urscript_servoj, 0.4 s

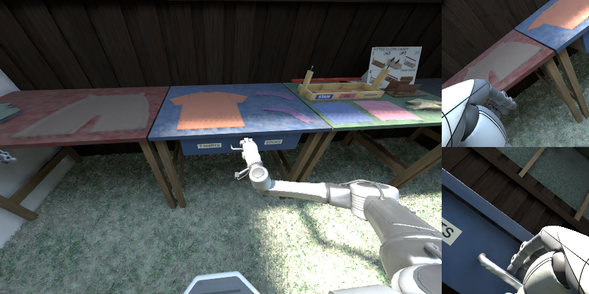R joints 39 48 -74 99 -43 -64 112, 701 -177 715, 76 0 -65, 65 -1 76, 26, tips 15 30 134, 24 72 135, 6 72 135, -11 73 131. L joints -21 74 53 132 85 -90 25, 398 545 960, 0 0 -100, -100 0 0, 104, tips 9 10 133, 25 -112 135, 7 -113 135, -11 -113 131. Torso joints 547. Base. Head -5 42. Camera 137 -6 1252, 74 -7 -67, -9 -100 0
servoj([0.6894, 0.8326, -1.2959, 1.7310, -0.7540, -1.1092, 1.9613]) # right
rq_move(190) # right
set_thumb([0.015, 0.030, 0.134]) # right
set_index([0.024, 0.072, 0.135]) # right
set_middle([0.006, 0.072, 0.135]) # right
set_ring([-0.011, 0.073, 0.131]) # right
servoj([-0.3597, 1.2996, 0.9269, 2.3058, 1.4769, -1.5750, 0.4389]) # left
rq_move(0) # left
set_thumb([0.009, 0.010, 0.133]) # left
set_index([0.025, -0.112, 0.135]) # left
set_middle([0.007, -0.113, 0.135]) # left
set_ring([-0.011, -0.113, 0.131]) # left
set_torso([0.547])
set_base([0.000, 0.000, 0.0000])
set_head([-0.0880, 0.7325])

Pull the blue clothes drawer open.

servoj([0.6901, 0.8316, -1.2955, 1.7275, -0.7536, -1.1064, 1.9627]) # right
rq_move(207) # right
set_thumb([0.016, 0.035, 0.134]) # right
set_index([0.024, 0.069, 0.135]) # right
set_middle([0.006, 0.068, 0.135]) # right
set_ring([-0.011, 0.068, 0.131]) # right
set_base([0.000, 0.000, 0.0003])
